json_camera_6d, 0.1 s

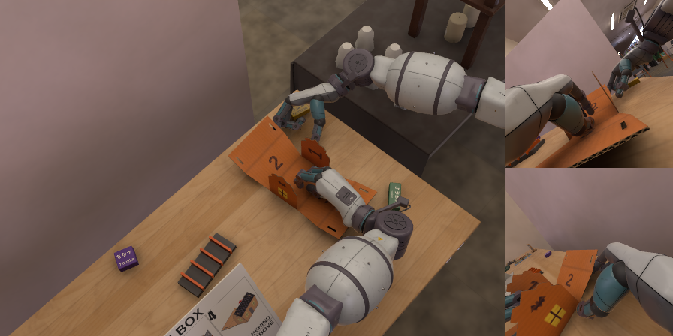R 109 -76 1393, -26 96 8, -93 -27 25, 49, tips 21 11 153, 22 105 155, 8 54 93. L 142 43 1318, -48 -2 88, 59 74 33, 4, tips 21 -48 152, 30 -73 155, 6 -73 155. Base. Camera 1192, -8 -50 -86
{"right": {"position": [0.109, -0.076, 1.393], "rotation": [-0.261, 0.010, -0.965, -0.930, -0.269, 0.249], "gripper": 0.049, "thumb": [0.021, 0.011, 0.153], "index": [0.022, 0.105, 0.155], "middle": [0.008, 0.054, 0.093]}, "left": {"position": [0.142, 0.043, 1.318], "rotation": [0.653, -0.677, 0.339, 0.589, 0.736, 0.334], "gripper": 0.004, "thumb": [0.021, -0.048, 0.152], "index": [0.030, -0.073, 0.155], "middle": [0.006, -0.073, 0.155]}, "base": [0.000, 0.000, 0.000]}

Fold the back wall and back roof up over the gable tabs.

{"right": {"position": [0.106, -0.092, 1.376], "rotation": [-0.268, 0.055, -0.962, -0.933, -0.262, 0.246], "gripper": 0.049, "thumb": [0.022, 0.011, 0.153], "index": [0.022, 0.105, 0.155], "middle": [0.008, 0.054, 0.093]}, "left": {"position": [0.141, 0.047, 1.327], "rotation": [0.654, -0.675, 0.342, 0.590, 0.738, 0.328], "gripper": 0.026, "thumb": [0.021, -0.026, 0.157], "index": [0.030, -0.073, 0.154], "middle": [0.006, -0.073, 0.155]}, "base": [0.000, 0.000, 0.000]}
